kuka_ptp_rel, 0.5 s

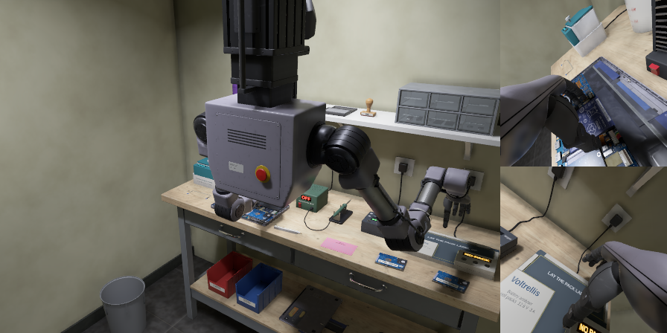R joints 23 24 88 24 -74 -1, 592 -425 140, 0 0 -100, 100 0 0, 96, tips 15 -12 123, 26 105 124, 5 106 125, -16 106 122, -40 102 103. L joints 10 3 84 -35 -92 86, 452 398 29, 0 1 -100, -3 -100 -1, 76, tips 15 -1 125, 25 -92 125, 5 -92 126, -15 -92 121, -37 -89 109. Torso joints 687. Base. Camera -865 -574 858, 75 55 -37, 58 -81 -2

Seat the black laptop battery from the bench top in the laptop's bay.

L: PTP_REL {A1 4.30, A2 -0.41, A3 -4.29, A4 -0.29, A5 -1.08, A6 0.16}
L: GRIP(75.9)
